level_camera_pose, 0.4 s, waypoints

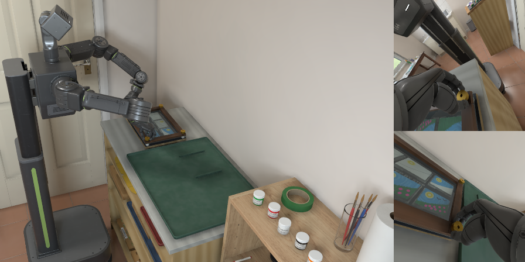R -191 1104 1715, -1 100 1, 99 0 15, 18, tips 12 24 104, 20 53 105, 5 56 105, -8 36 47, -18 35 42. L -327 1102 1992, 0 100 -1, 64 1 76, 17, tips 12 -24 104, 20 -54 105, 4 -53 104, -8 -36 47, -18 -35 43. Base. Camera 2000, 3 52 85, 100 -6 0
R452776679499600501599500515018t500500500i500500500m500500500r500500500l500500500 L418776748500600499564501576017t500500500i500500500m500500500r500500500l500500500 B500500500

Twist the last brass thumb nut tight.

R452776678500600500599500512003t503508498i499496499m500496498 L418776748500600500564501576002t502481493i499510497m500508496
